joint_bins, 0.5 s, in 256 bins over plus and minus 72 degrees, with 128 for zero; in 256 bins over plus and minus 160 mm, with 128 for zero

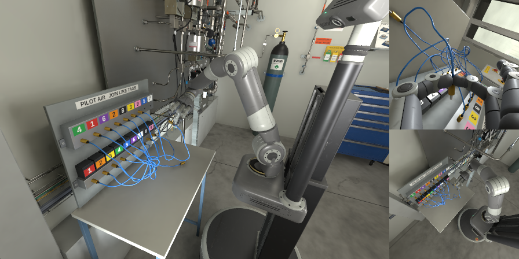R joints -21 24 -52 108 -73 -127 65, 516 50 973, -1 84 -54, -36 49 79, 0, tips 0 -15 158, 30 94 177, 0 6 160, -30 106 171. Torso joints 562. Camera 97 750 1353, 36 -82 -45, -90 -43 6

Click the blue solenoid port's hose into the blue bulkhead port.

142 132 148 117 151 131 169 0 128 128 128 128 128 128 128 128 128 128 128 128 128
